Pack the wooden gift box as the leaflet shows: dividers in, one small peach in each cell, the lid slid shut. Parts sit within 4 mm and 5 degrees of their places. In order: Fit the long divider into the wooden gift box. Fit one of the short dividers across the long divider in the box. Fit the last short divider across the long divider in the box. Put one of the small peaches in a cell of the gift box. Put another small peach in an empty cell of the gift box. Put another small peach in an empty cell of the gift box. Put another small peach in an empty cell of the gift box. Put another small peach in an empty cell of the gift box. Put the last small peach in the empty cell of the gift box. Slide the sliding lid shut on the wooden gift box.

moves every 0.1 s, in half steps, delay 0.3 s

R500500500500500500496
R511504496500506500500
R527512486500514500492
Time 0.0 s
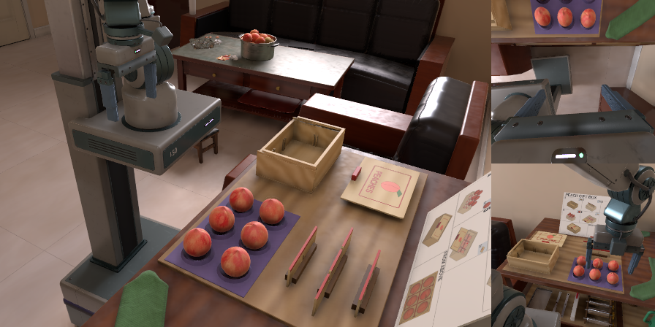C533 R448588434499600499459499409110e426498514

R553522473500524500500
R579532461500536500490
R598538453500546500500
R606542450500552500490
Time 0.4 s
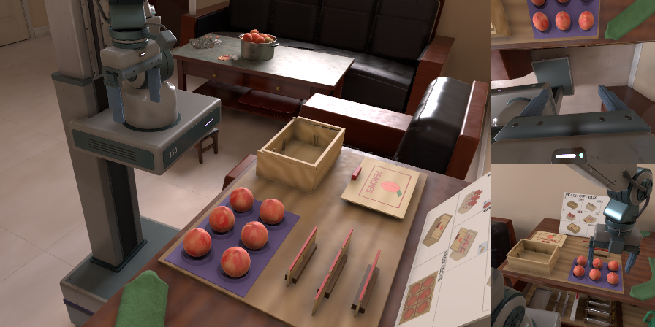C533 R452590432499600500453499412098e429498512

R609544449500552500500
R610544448498552499490
R611544446498554499500
R611542446498554499490
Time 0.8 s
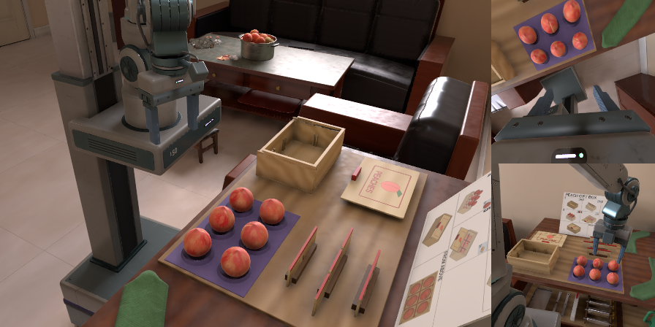C533 R473598422499600500426499432078e447499499

R611542446500552497500
R610542448500552497490
R608544447500552500500
R610544445500554500491
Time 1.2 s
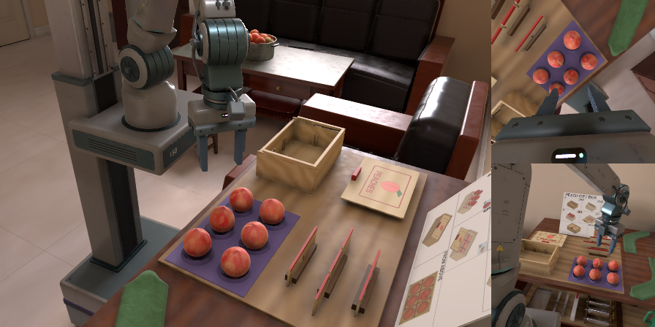C533 R496607411499600500406499465058e468506486

R610544445498554499500
R610542445498552499491
R608540447498550499500e574594460
R604540448498548499496
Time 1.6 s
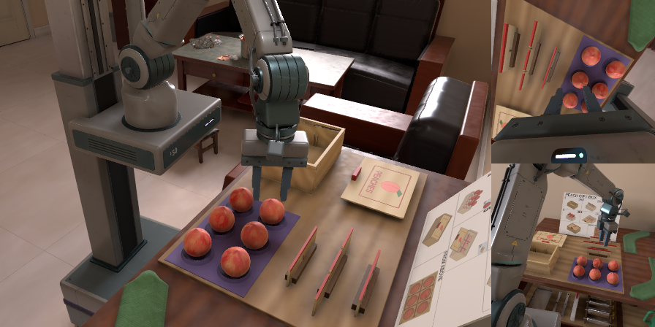C533 R519617400499600501400499503039e488519475

R585532459500540497500
R561522470500530497500
R534510481498518499500
R514504493
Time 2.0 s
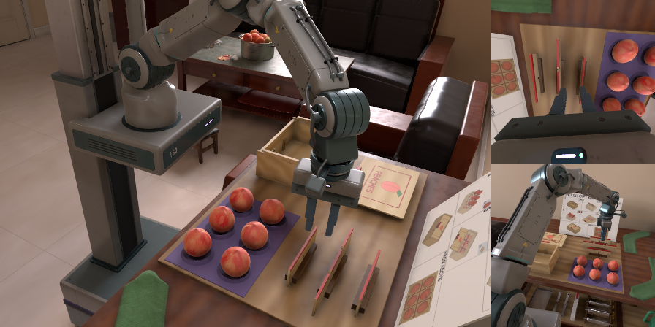C533 R541626389499600500408499538026e504539466

hold
hold
hold
hold
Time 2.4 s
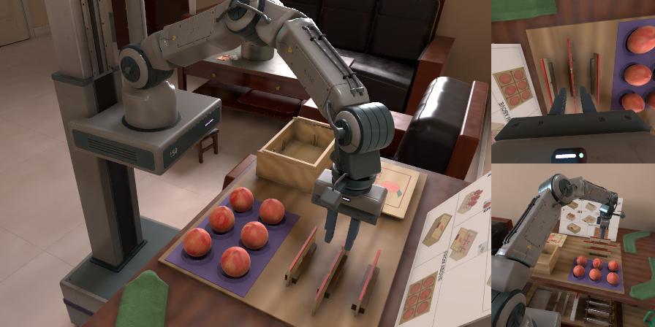C533 R548628386500600500412500548026e507549462

hold
R500496497
hold
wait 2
R498520496
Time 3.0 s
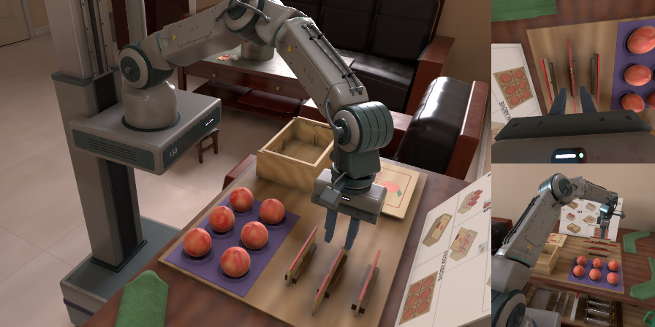C533 R548628386500600500412500548026e507548462

R496540492
R495556491
R495560491
R498554493
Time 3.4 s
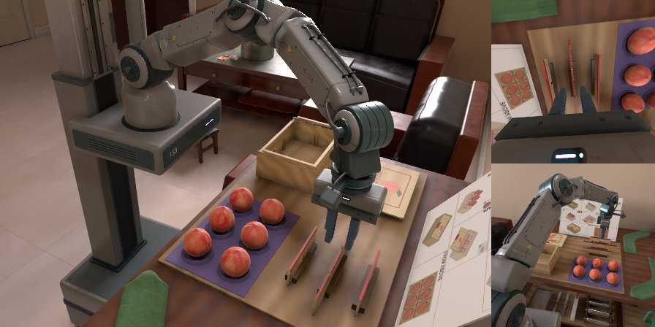C533 R547629385500600500412500548026e507549461

R498544496
R498524499
hold
hold
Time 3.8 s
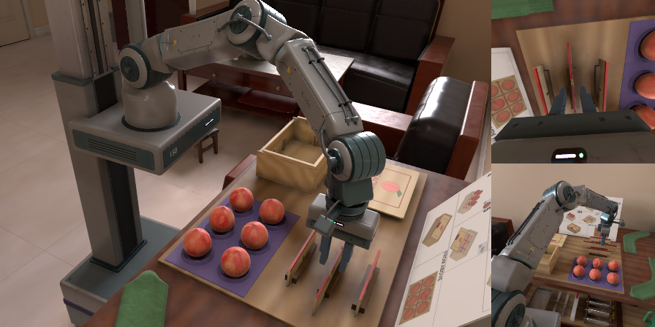C533 R547641383500600500412500548026e508555458

R500498500500500500474
hold
hold
hold
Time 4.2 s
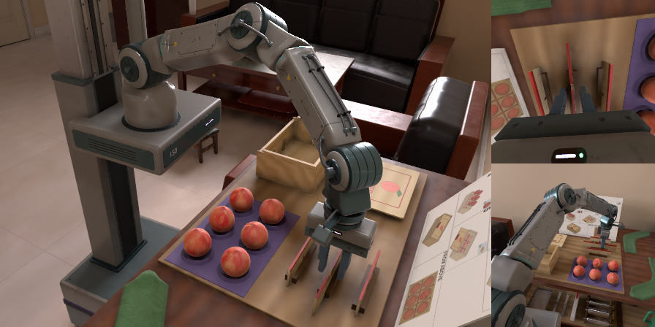C533 R546644383500600500412500548026e509556458

hold
hold
R500480500
R500454500
R502418501
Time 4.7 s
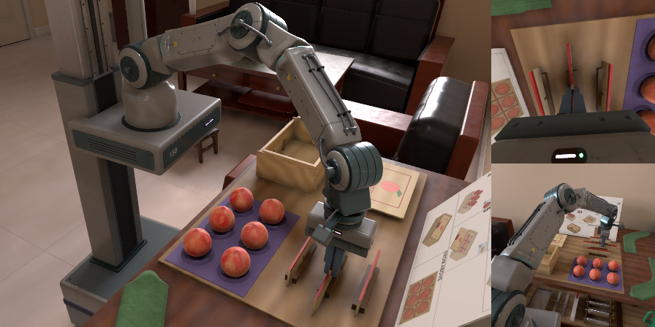C533 R546644383500600500412500548003e509556458

R501398508501500498500
R497396539
R493414575e491420571
R494448609e495418594
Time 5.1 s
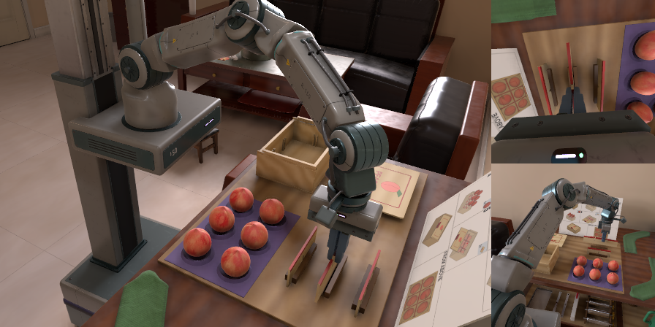C533 R547632383500600500412500548003e507552459

R493484629502500501500
R491502637
R490502639503500500500
R490502639
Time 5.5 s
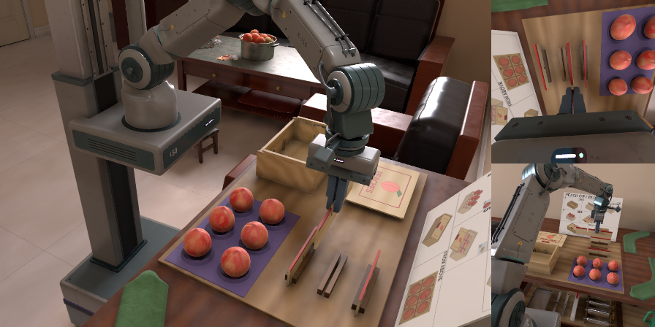C533 R546617401501600500412501548003e505536472

R491502637
R492502636502500501500
R492500636
R491502635503500500500
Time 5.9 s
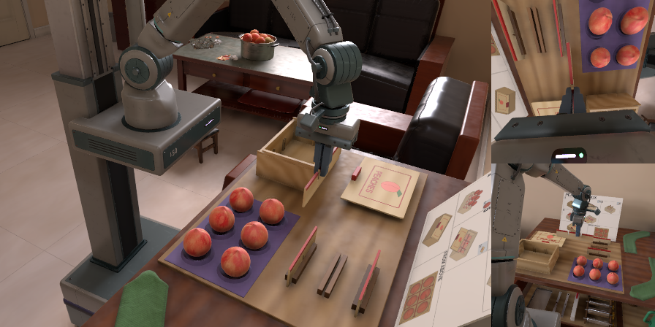C533 R544618430502600501412501548003e499522492

R491502635
R490502629
R492500617502500501500e462480549
R493500590
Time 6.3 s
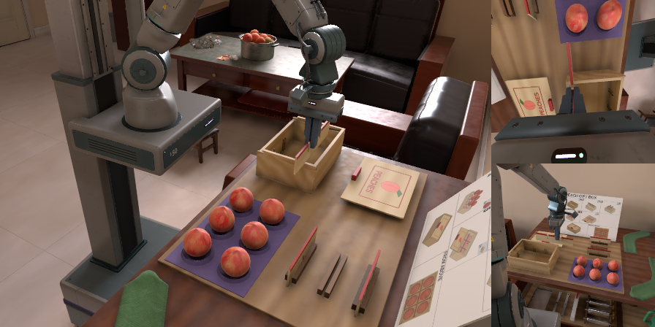C533 R543618458502600502412501548003e490513508

R496500561
R497500529503500500500
R501500508
hold
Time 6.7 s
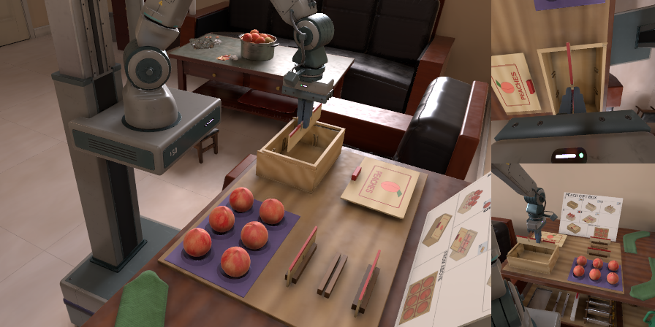C533 R541618481502600502412501548003e481508518

hold
hold
hold
R503512500
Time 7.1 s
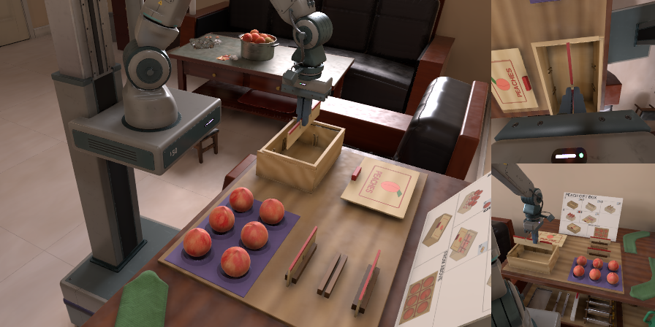C533 R541618483502600503412500548003e480507519

R506524499497500500500
R503526500
R500520500
R497512495
R496508492
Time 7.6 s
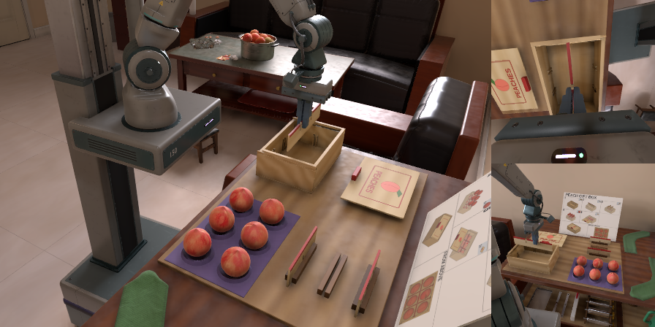C533 R542621483502600503412500548003e482508519

R497508495
R498510499499500502500
R500518500497500503500
R502526501496500502500
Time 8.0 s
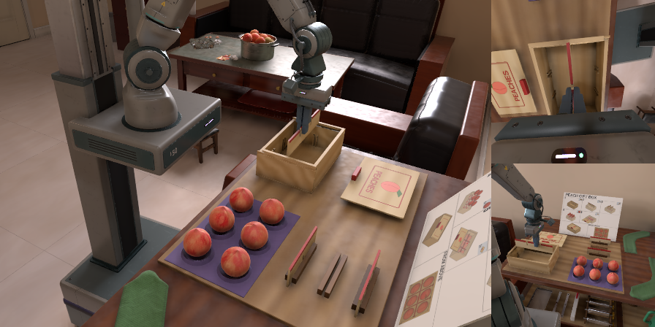C533 R542624482502600502412501548003e484509519

R502534501496500502500
R499536502
R500536500
R500534500
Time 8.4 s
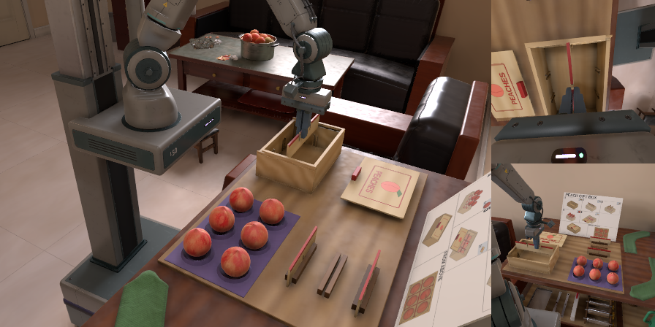C533 R542628482501600501412500548003e487511520

R500536500
R500538500
R498532499
R500524500
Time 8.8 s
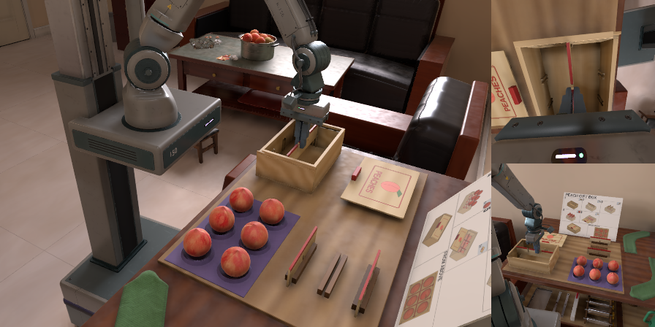C533 R542635482500600500412500548003e492514520

R500512500
hold
hold
hold
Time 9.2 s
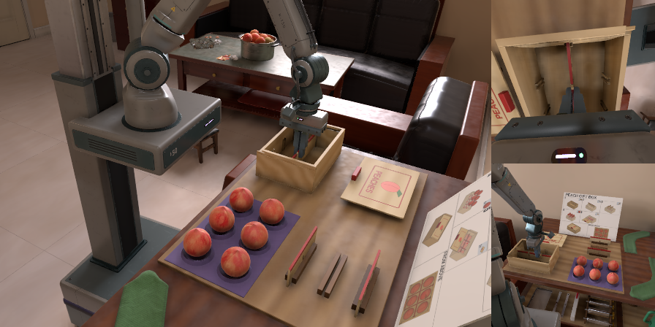C533 R542642483500600500412500548003e497517519

hold
R500500500499500502515
hold
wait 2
R498490499
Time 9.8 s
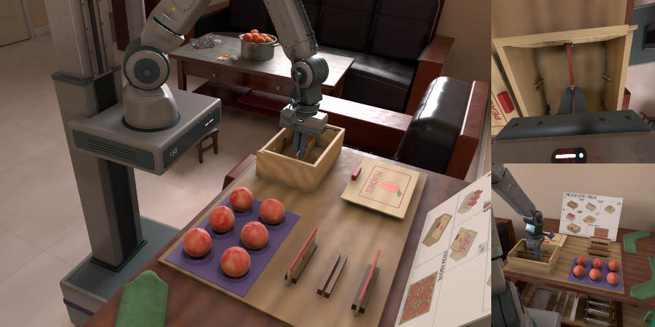C533 R542643482500600500412500548018e497518519

R500472500
R500450497501500498506
R501428493
R498426467
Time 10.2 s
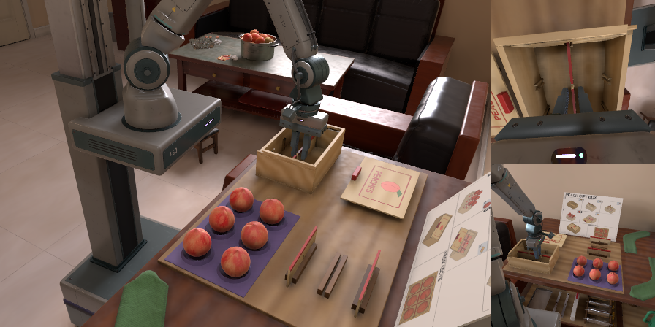C533 R542642482499600499412500548018e497517519

R496444432
R496470398
R496490378
R496502373500500500503
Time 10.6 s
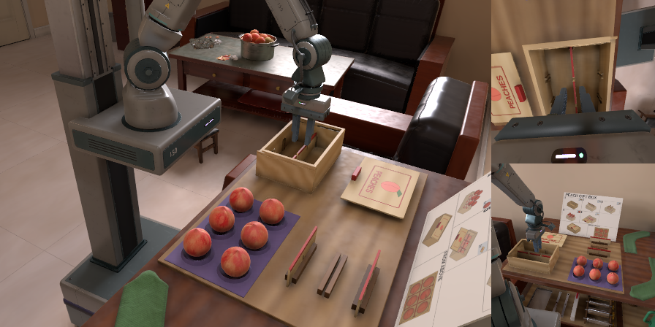C533 R542629480500600500412500548024e488512519

R494506371
R494504371
R494504371
R494504371e533540429
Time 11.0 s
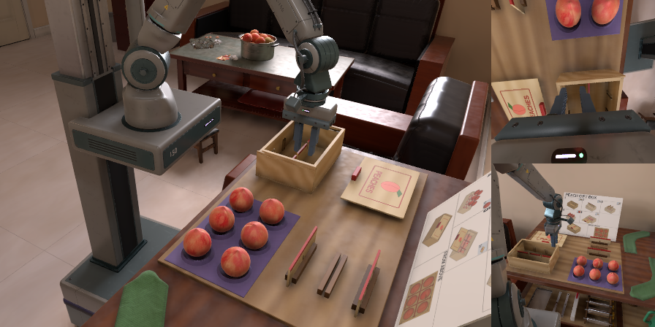C533 R540625456500600500412500548027e492514508

R493506370e530544426
R493504376e522546422
R494504384e515548422
R496504404e509542435
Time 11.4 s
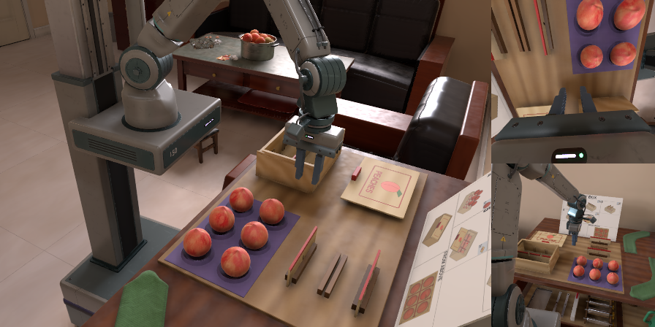C533 R539626429500600500412500548027e499522493

R497502431500500497500e505532453
R499500460e503518471
R498500483
hold
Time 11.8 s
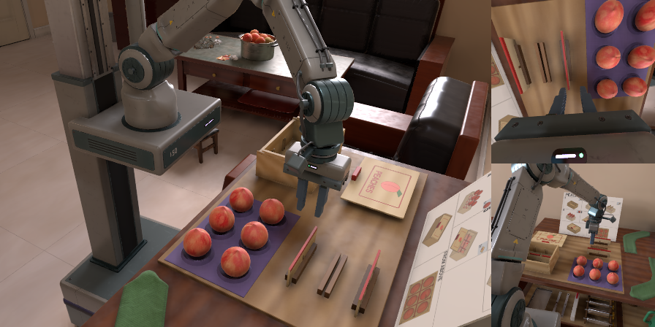C533 R537627404499600500412499548027e503531477

hold
hold
hold
hold
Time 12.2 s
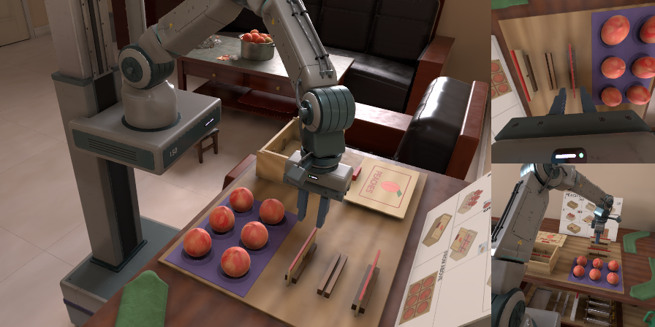C533 R537627399500600500412500548027e503534473

R502500501
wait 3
R499512502
R499526502
R500542500
R500550500
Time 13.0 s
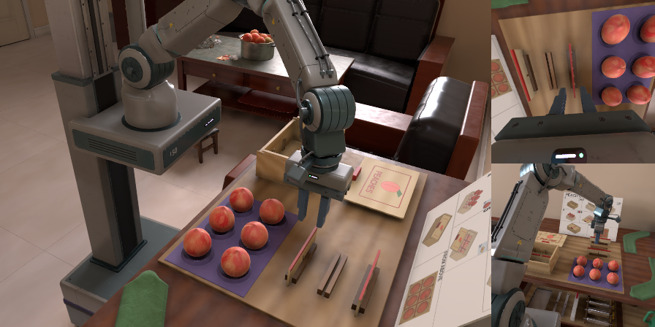C533 R537627399500600500412500548027e503534473

R500550500
R500546500
R500538500
R500528500499500502500
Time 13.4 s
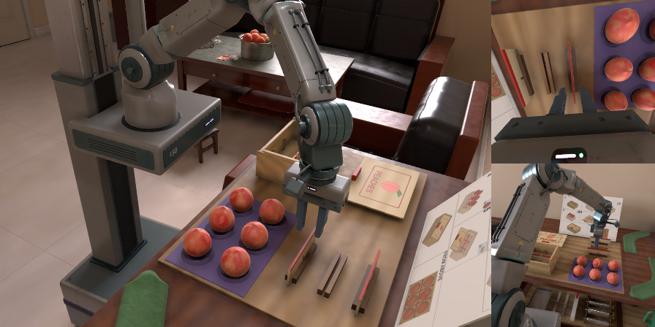C533 R537635399500600500412500548027e505537472

R500514500
R500504500
hold
R500500500500500500473
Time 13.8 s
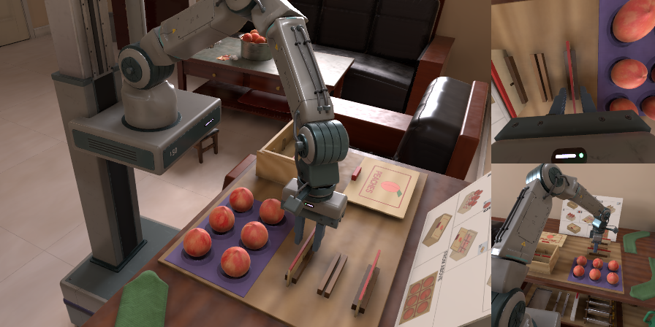C533 R537643399500600500412500548027e507541470

R500500500
hold
hold
hold
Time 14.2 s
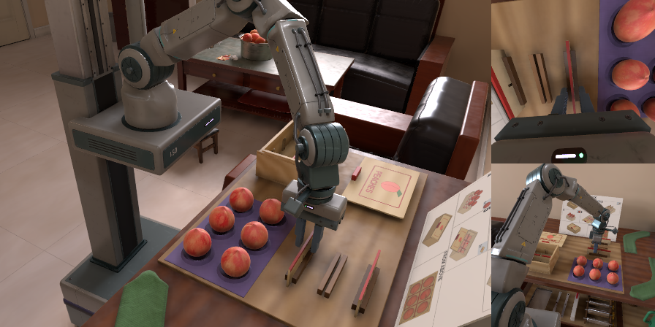C533 R537644399500600500412500548006e507541470

hold
R500480500
R500454500
R502420501
R501402508501496498500
R501402537500482500500
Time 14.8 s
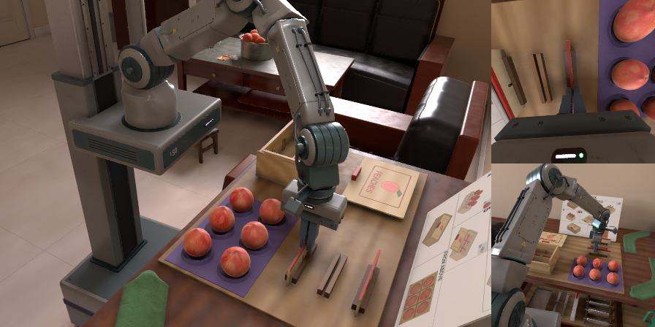C533 R537643399500600500412500548003e507540470

R501420571500468500500
R506454598502456501500
R507484609502450501500
R506500613500448500500
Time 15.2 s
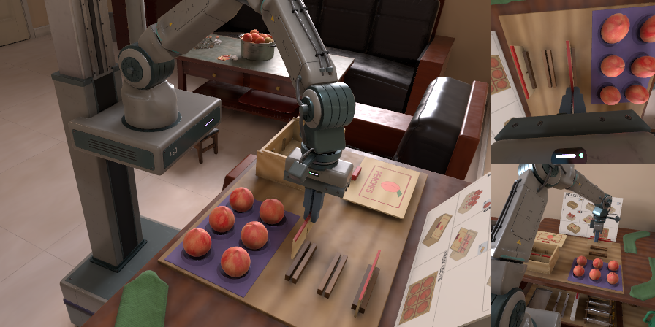C533 R537624402500600500410501543003e502531476

R506502616500448500500
R504502615500448500500
R506502613500448503500
R506502613502448501500
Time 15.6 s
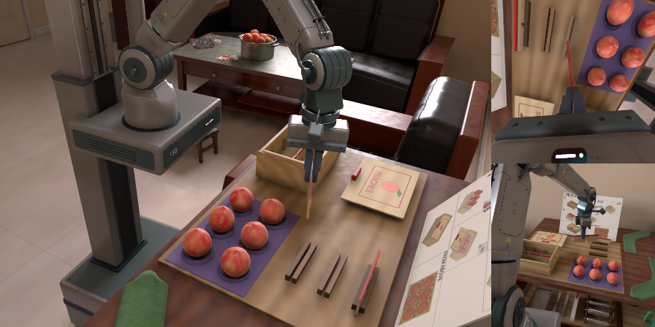C533 R539618424500600500400500510003e494519489

R506502613500448500500
R506500613500448500500
R506500613500448500500
R506502613502448501500e476486539
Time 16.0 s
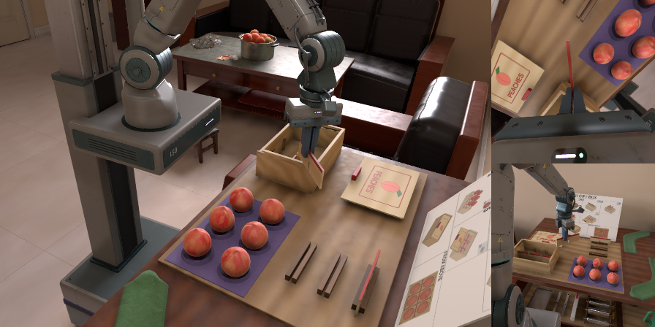C533 R540619448500600500404500471003e487511499

R504502612502448501500
R505502610500450500500
R506500603500452500500
R504500581500462500500
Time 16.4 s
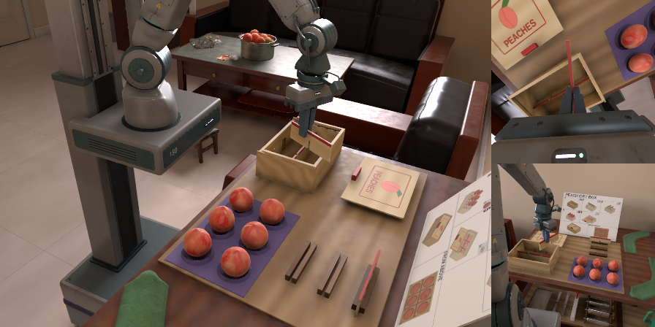C533 R542619472500600499422500437003e481507508

R503500557502474501500
R502500530502486501500
hold
hold
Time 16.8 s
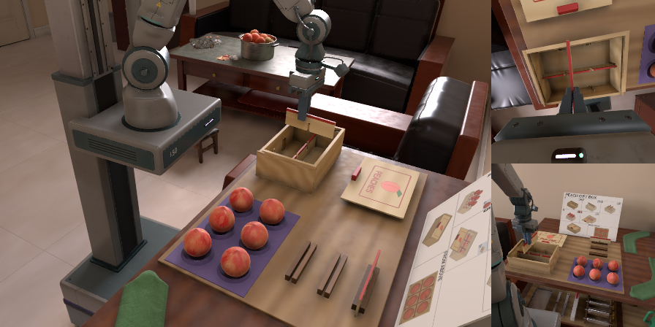C533 R543620494500600499447499415003e477505513

hold
hold
R500512500
R498522499500502497500
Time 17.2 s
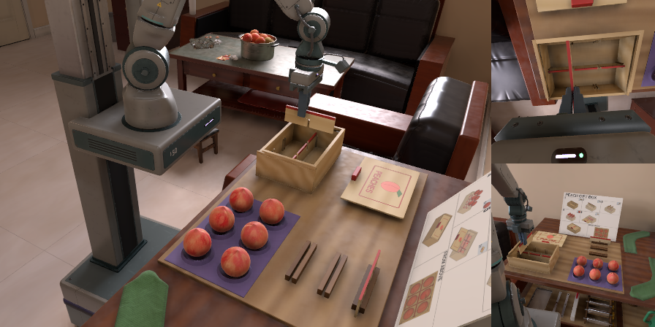C533 R543620497500600499453499412003e477505514

R500526497
R501522498
R504516498
R505512497
